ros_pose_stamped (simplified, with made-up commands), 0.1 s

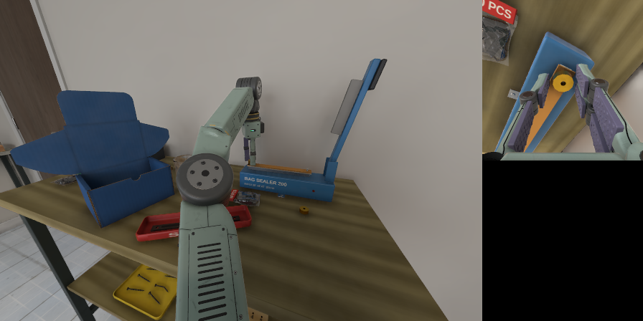R 832 68 1181, 10 -4 -99, 95 32 8, 34. Base. Camera 248 15 1387, 93 15 -34, 16 -99 0
pose: {position: {x: 0.8316, y: 0.0679, z: 1.1806}, orientation: {x: 0.585, y: 0.809, z: 0.013, w: 0.054}}
gripper: {position: 0.0344}
base: {forward: 0.0000, left: 0.0000, turn_left: 0.000}

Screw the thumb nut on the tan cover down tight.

pose: {position: {x: 0.8327, y: 0.0671, z: 1.1796}, orientation: {x: 0.362, y: 0.930, z: -0.005, w: 0.055}}
base: {forward: 0.0000, left: 0.0002, turn_left: 0.000}
